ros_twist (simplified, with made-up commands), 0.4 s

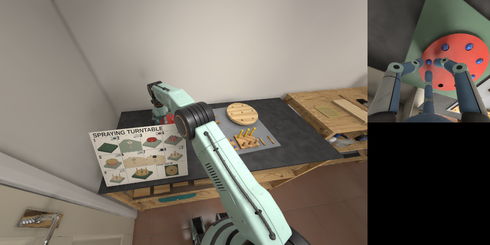R 620 262 81, 0 0 -100, -1 -100 0, 24, tips 0 -20 147, 17 10 147, -18 10 147. Base. Camera 51 199 692, 66 -10 -74, -14 -99 0

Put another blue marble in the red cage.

twist: {linear: {x: -0.048, y: -0.109, z: 0.122}, angular: {x: 0.00, y: -0.01, z: 0.11}}
gripper: {position: 0.024}
thumb: {thumb_x: 0.000, thumb_y: 0.000, thumb_z: 0.000}
index: {index_x: 0.000, index_y: 0.000, index_z: 0.000}
middle: {middle_x: 0.000, middle_y: 0.000, middle_z: 0.000}
cmd_vel: {linear: {x: 0.000, y: 0.000}, angular: {z: 0.000}}
